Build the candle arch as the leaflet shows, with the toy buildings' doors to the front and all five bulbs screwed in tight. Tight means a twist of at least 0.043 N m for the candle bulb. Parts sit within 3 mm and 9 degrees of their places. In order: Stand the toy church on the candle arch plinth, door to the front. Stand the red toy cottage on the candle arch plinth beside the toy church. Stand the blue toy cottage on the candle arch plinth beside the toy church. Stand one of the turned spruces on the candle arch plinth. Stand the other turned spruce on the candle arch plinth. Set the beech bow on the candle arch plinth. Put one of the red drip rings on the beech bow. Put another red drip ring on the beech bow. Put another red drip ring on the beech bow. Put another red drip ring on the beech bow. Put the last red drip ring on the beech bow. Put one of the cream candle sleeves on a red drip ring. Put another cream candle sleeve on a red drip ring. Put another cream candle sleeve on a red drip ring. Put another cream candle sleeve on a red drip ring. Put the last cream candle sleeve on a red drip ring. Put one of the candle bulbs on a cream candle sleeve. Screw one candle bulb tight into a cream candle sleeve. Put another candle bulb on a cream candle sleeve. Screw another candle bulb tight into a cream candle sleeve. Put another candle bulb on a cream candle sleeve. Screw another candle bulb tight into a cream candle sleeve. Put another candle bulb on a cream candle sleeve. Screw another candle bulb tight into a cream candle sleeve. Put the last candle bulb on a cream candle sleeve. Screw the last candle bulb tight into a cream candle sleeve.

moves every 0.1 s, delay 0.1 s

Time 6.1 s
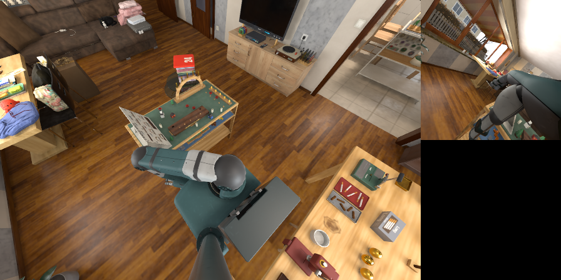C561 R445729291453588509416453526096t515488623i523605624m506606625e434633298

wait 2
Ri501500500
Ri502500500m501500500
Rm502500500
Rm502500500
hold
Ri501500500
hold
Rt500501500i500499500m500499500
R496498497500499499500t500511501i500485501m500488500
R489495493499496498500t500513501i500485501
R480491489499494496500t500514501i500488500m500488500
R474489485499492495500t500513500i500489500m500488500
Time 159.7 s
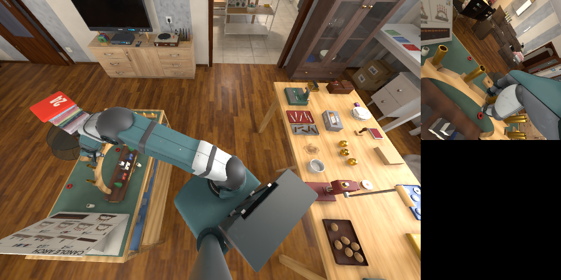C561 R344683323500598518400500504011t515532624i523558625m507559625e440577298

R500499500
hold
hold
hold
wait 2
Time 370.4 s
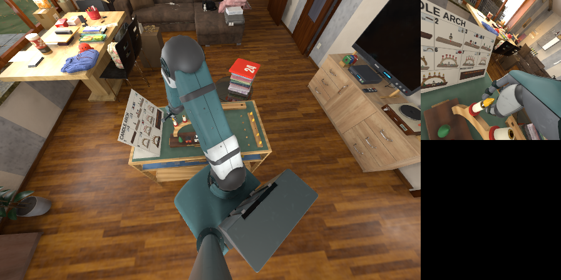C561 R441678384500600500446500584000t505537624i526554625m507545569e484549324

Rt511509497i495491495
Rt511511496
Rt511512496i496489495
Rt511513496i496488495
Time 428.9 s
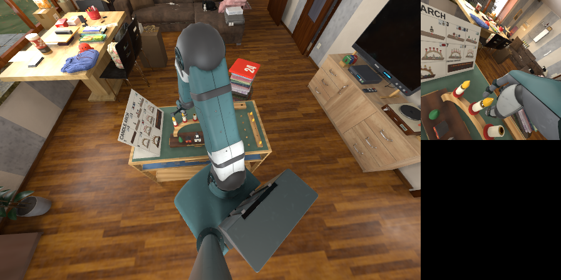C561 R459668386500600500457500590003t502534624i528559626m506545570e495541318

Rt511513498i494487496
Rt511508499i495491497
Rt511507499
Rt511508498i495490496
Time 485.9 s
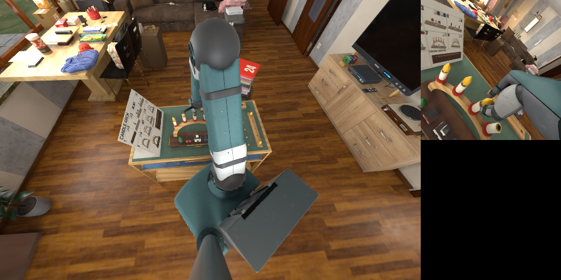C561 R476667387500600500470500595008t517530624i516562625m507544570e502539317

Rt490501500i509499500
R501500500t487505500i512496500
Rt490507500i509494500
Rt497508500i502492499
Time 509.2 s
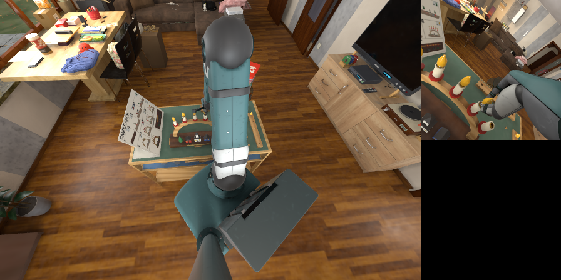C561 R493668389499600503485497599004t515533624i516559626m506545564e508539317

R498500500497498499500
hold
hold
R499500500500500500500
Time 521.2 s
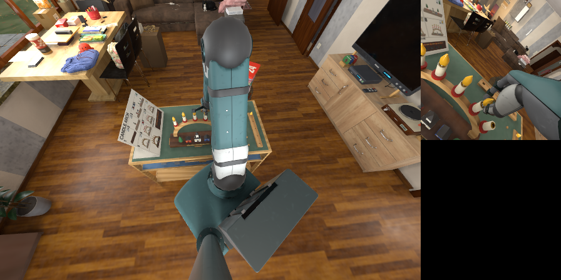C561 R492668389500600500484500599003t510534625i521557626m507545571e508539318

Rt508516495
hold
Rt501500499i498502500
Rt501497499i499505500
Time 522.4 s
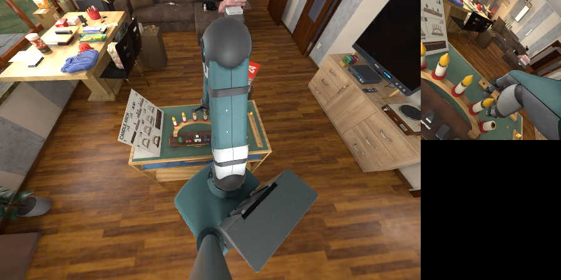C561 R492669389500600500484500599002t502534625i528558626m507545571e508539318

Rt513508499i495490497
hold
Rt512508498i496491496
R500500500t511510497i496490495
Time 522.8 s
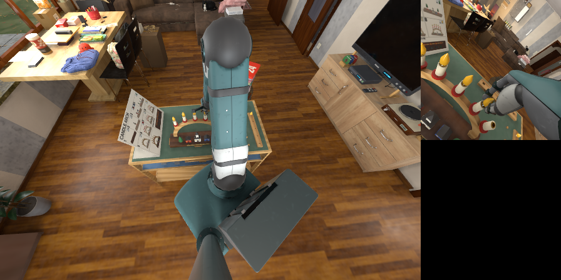C561 R492668389500600500484500599000t506536625i525555626m507545571e508539318

Rt511511496i495489495
Rt511513496
Rt510514495i496488495
Rt510515495
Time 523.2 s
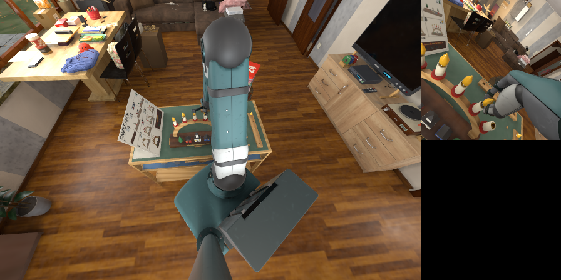C561 R492669389500600500484500599003t510533625i520557626m507545571e508539318

Rt508516494
Rt502501499i499501500
Rt500498500i499503500
Rt500496500i499504500
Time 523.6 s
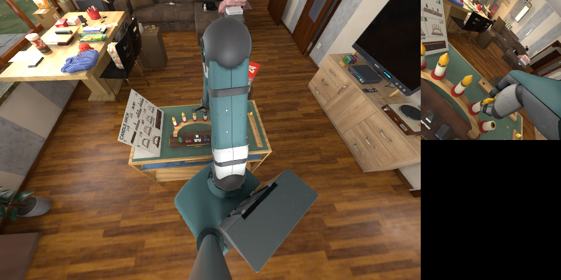C561 R492669389500600500484500599005t516532625i516560626m507545571e508539318

Rt498497499i501503499
Rt493499499i506501499
Rt489503500i511498500
Rt488506500i511495500
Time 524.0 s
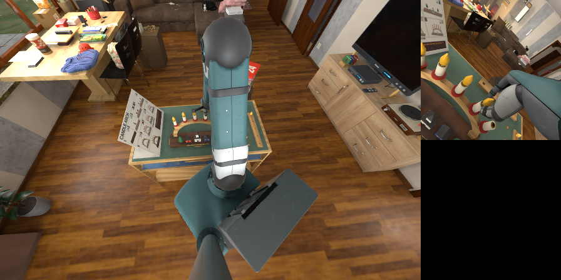C561 R492669389500600500484500599010t513529624i517563625m507545571e508539318

Rt493507500i506493500
Rt501510500i499491499
Rt509512499i495487497
Rt511513498i494487496
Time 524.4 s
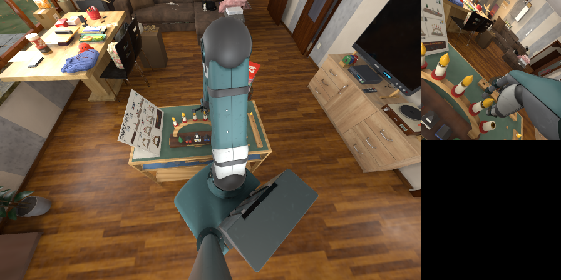C561 R492668389500600500484500599000t502536624i527556626m507545571e508539318

Rt512508499i495491497
Rt512508498i496491496
Ri496490496
Rt512511496
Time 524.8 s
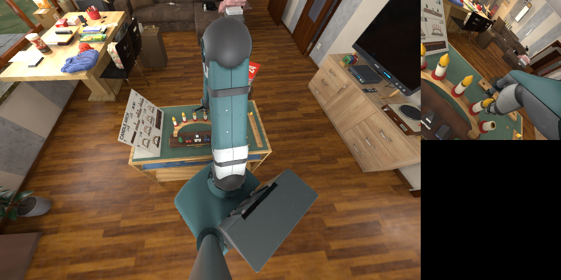C561 R492668389500600500484500599000t506536625i524556626m507545571e508539318

Ri496489495
Rt511514495
Ri497488495
Rt509516495
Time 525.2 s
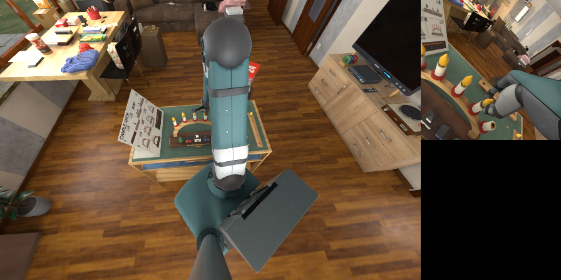C561 R492668389500600500484500599003t510533625i520558626m507545571e508539318

Rt508516495
Rt503499499i499502500
Rt502496499i499505500
Rt500496499
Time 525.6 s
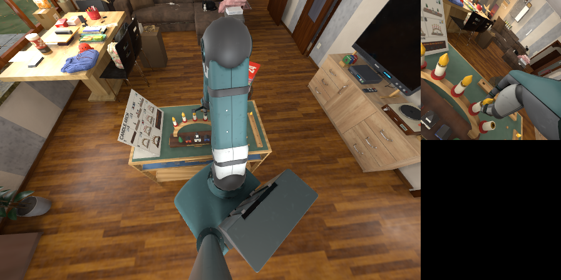C561 R492669389500600500484500599006t515532625i516559626m507545571e508539318

R500500500t495498500i503503500
Rt490502500i509499500
Rt488506500i512495500
Rt491507500i509493500
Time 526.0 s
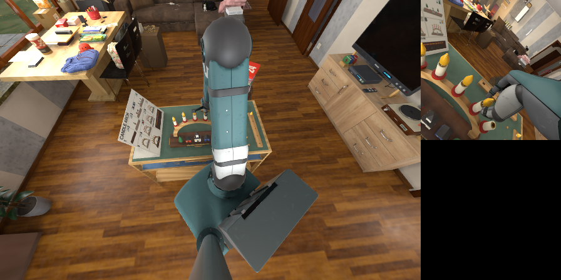C561 R492669389500600500484500599010t510529624i520563626m507545571e508539318

Rt498508500i502492499
Rt506511499i496489497
Rt511513498i494487495
Rt512508499i495491497
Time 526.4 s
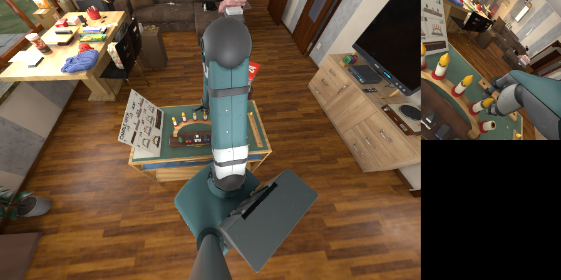C561 R492669389500600500484500599000t504537624i527554625m507545571e508539318

hold
Rt511508498i495491496
R500501500t511510497
Rt511511496i495489495
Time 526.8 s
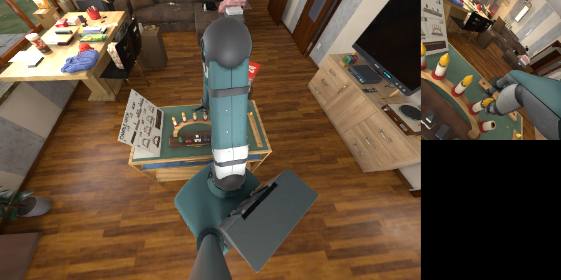C561 R492668389500600500484500599000t507536625i524556626m507545571e508539318

Rt511513496
Rt511514495i497487495
Ri498487495
hold
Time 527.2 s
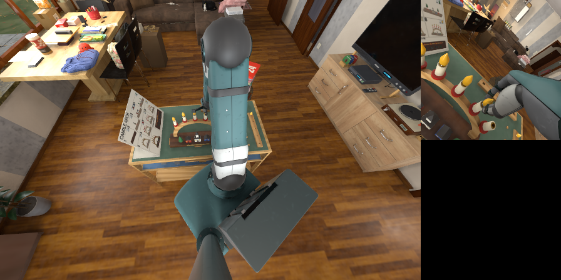C561 R492669389500600500484500599004t512533625i519558626m507545571e508539318

Rt502501499i498501500
Rt501497499i500504500
Rt500496499i499505499
Rt497498500i502503500
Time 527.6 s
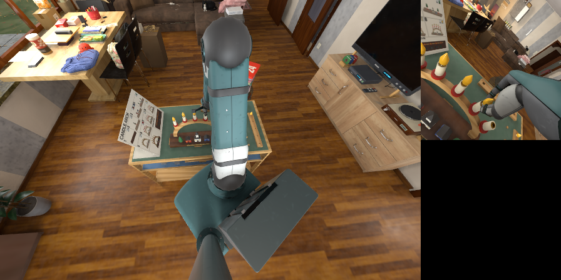C561 R492669389500600500484500599007t516531625i515561626m507545571e508539318

Rt492500500i507501500
Rt488504500i511497500
Rt488506500i510494500
Rt494508500i505493500
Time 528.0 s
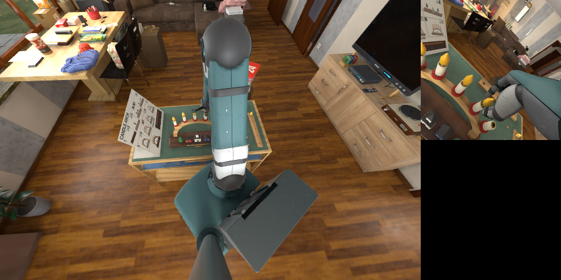C561 R492669389500600500484500599009t508530624i522563626m507545571e508539318

Rt503510499i498490498
Rt510513498i494487496
Rt511512498i494487496
Rt512507499i496491497
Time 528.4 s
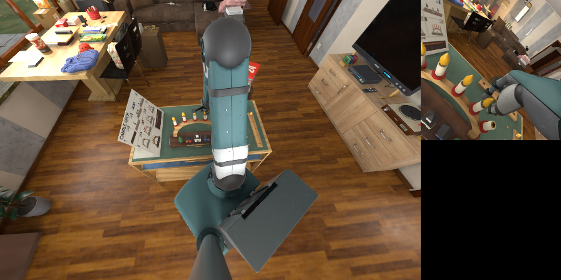C561 R492669389500600500484500599000t504538624i526555625m507545571e508539318

Rt512508498
Ri496490496
Rt512511496i496490495
Rt511512496i496489495
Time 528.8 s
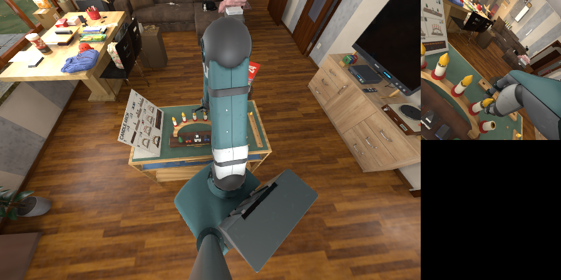C561 R492669389500600500484500599001t507535625i523556626m507545571e508539318

Rt511514495i497488495
hold
Rt509516495i499487495
hold
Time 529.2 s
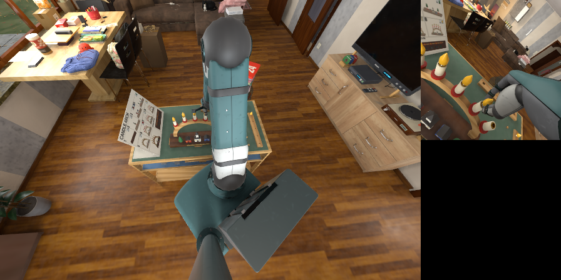C561 R492669389500600500484500599004t512532625i518558626m507545571e508539318

Rt503499499i498503500
Rt502496499i499506500
Rt499496500
Rt495499500i505502500
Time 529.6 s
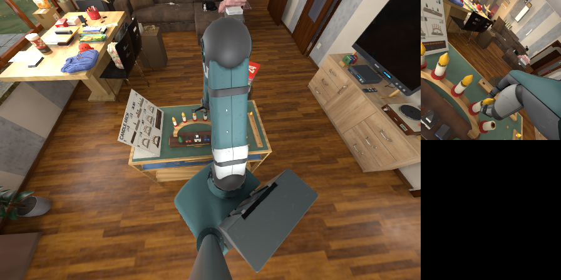C561 R492669389500600500484500599008t515530624i515561626m507545571e508539318

Rt489502500i510498500
Rt488506500i512494500
Rt492507500i508493500
Rt500509500i501492499
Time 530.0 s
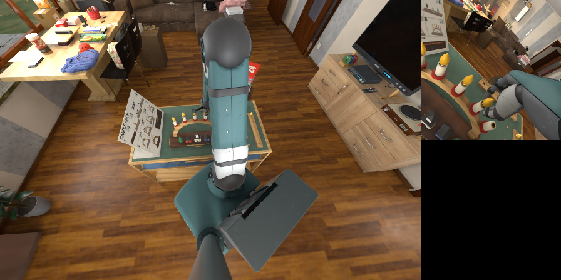C561 R492669389500600500484500599007t505531625i525561626m507545571e508539318

Rt507512499i495488497
Rt510513497i493486495
Rt512508499i495491497
Rt512507498
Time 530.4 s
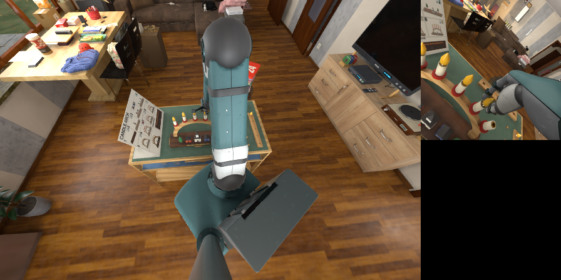C561 R492669389500600500484500599000t505538625i526555626m507545571e508539318

Rt512508498i496491496
R500501500t511510497
Rt511512496i496489495
Ri496488495
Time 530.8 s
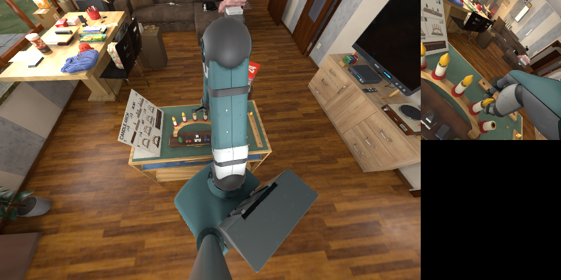C561 R492669389500600500484500599001t508535625i523557626m507545571e508539318

Rt510514495i496488495
Rt509515495
hold
Rt502500499i499501500
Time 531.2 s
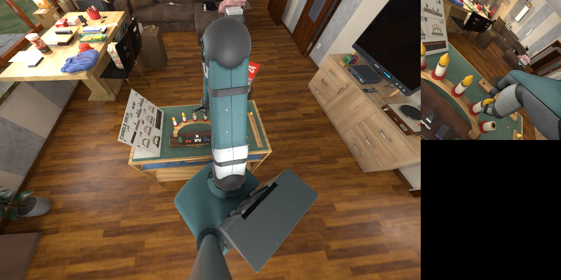C561 R492669389500600500484500599004t514532625i517559626m507545571e508539318

Rt501497499i499504500
Rt500496499i499505499
Rt497498500i503503500
Rt491500500i508500500
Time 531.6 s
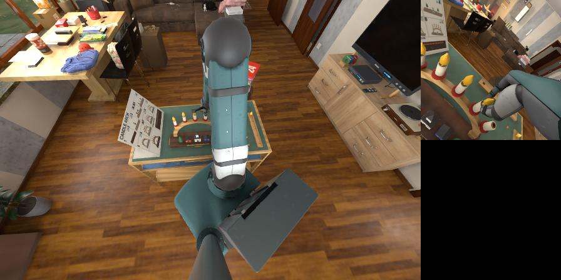C561 R492669389500600500484500599009t516530624i515562626m507545571e508539318

Rt487505500i511496500
Rt489507500i510494500
Rt496508500i504493499
Rt505511499i497489498
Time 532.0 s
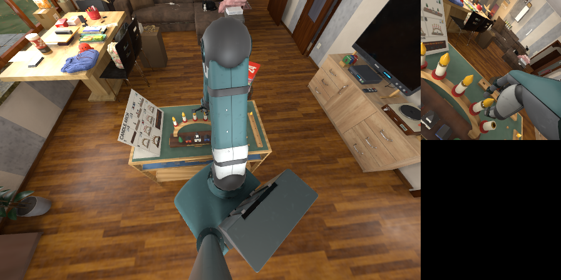C561 R492669389500600500484500599005t503532624i527560626m507545571e508539319

Rt510513498i493486496
Rt513508499i495490497
Ri496491497
Rt512508498i496491496
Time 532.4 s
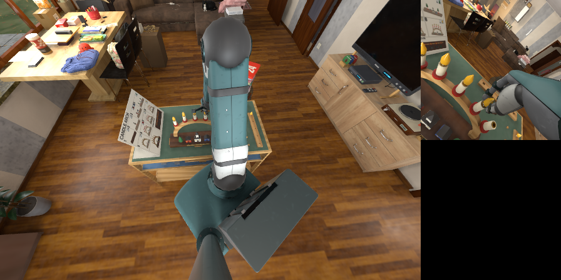C561 R492669389500600500484500599000t505538624i525555626m507545571e508539318

Rt511510497
Rt511511496i496489495
Rt511513496i496489495
Rt511514495
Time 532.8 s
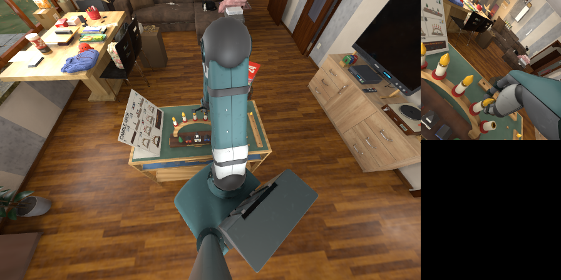C561 R492669389500600500484500599002t508534625i522557626m507545571e508539318

hold
Ri499486495
Rt502500500i498500500
Rt501498500i498503500
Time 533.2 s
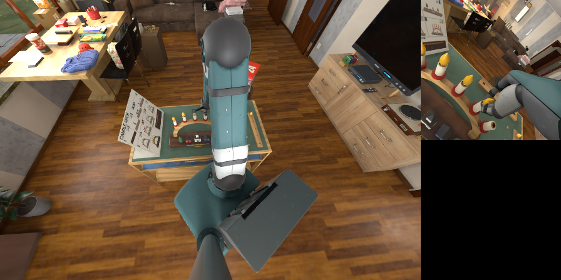C561 R492669389500600500484500599004t515533625i517559626m507545571e508539318

Rt500496499i499505499
Rt498497499i501503499
Rt493499500i506501500
Rt489503500i511497500
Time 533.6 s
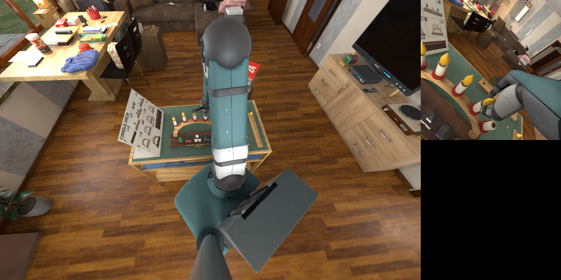C561 R492669389500600500484500599010t515529624i515563625m507545571e508539318

Rt488506500i511494500
Rt493508500i506493500
Rt501510499i499491499
Rt509513498i495488497
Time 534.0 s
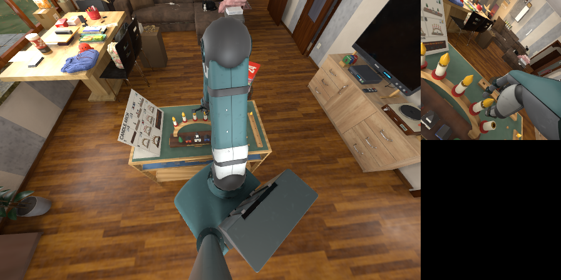C561 R492669389500600500484500599003t502534625i528558626m507545571e508539318

Rt511513498i494487496
Rt512507499i495491497
hold
Rt512508498i496491496
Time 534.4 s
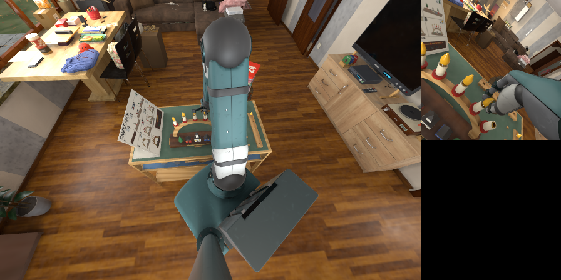C561 R492669389500600500484500599000t505538625i525555626m507545571e508539318

Rt512511496i496490495
R500501500t512512496i496489495
Rt511513495i496488495
Rt510515495
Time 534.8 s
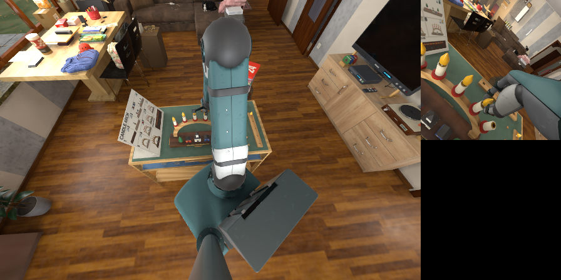C561 R492669389500600500484500599003t509534625i521557626m507545571e508539319

hold
hold
Rt502500499i499502500
Rt501497499i498505500
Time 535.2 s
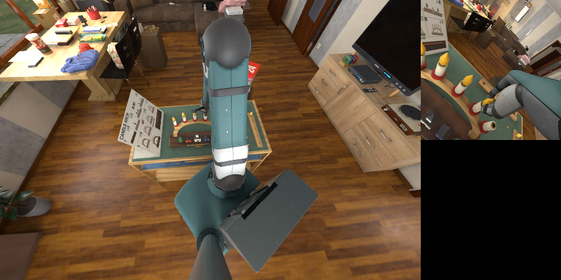C561 R492669389500600500484500599005t515532625i516559626m507545571e507540319

Rt500496499i499505499
Rt496498500i504503500
Rt490501500i509499500
Rt487505500i511495500
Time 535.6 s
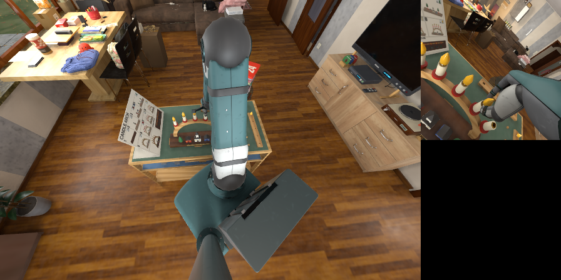C561 R492669389500600500484500599011t514529624i516564626m507545571e508540319

Rt491507500i509493500
Rt498509500i502492499
Rt506511499i496489497
Rt511513498i494487496
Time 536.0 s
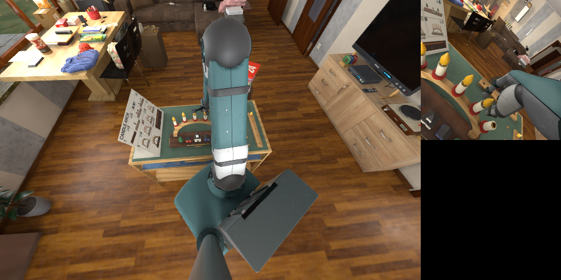C561 R492669389500600500484500599001t502535624i528557626m507545571e508540319

Rt512508499i495491497
hold
Rt512508498
Rt511510497i496490496
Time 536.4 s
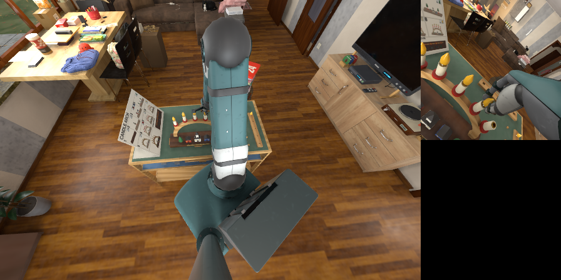C561 R492669389500600500484500599000t506536625i524555626m507545571e508539319

Rt511512496i496490495
Rt511513495i496489495
Ri497488495
Rt509515495
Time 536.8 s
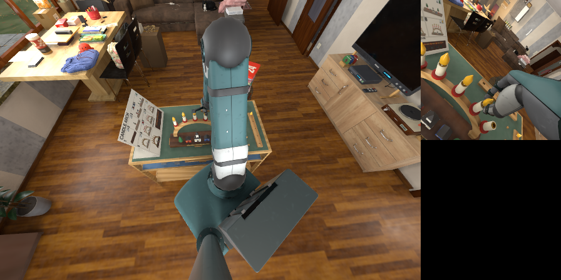C561 R492669389500600500484500599003t510533625i520558626m507545571e508540319

Rt508516495
Rt503501499i498501500
Rt502498499i498504500
R500500500t501497499i499505500
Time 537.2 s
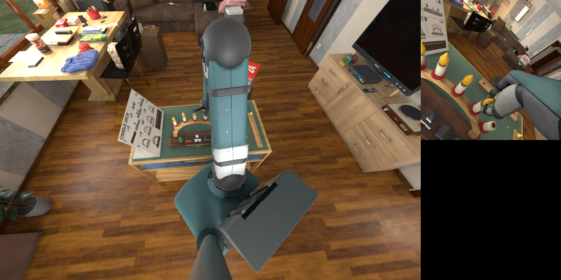C561 R492669389500600500484500599005t515532625i516559626m507545571e507540319

Rt498498500i502503500
Rt492500500i507501500
Rt488503500i511497500
Rt488506500i511494500
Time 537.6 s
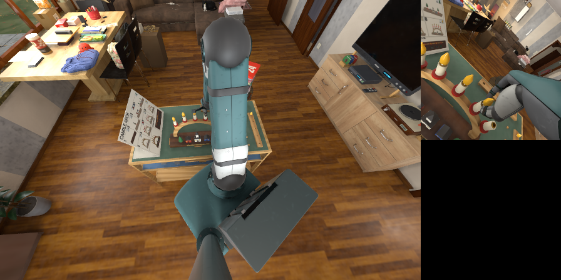C561 R492669389500600500484500599010t513529624i518563626m507545571e508540319

Rt494507500i505493499
Rt503510499i498490498
Rt510513498i494487496
Rt511513498i494487496
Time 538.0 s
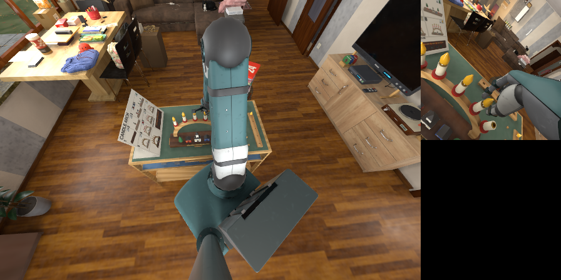C561 R492669389500600500484500599000t503537624i527555625m507545571e508540319

Rt511508499i495491497
Rt512508498
hold
Rt512511496i496490495
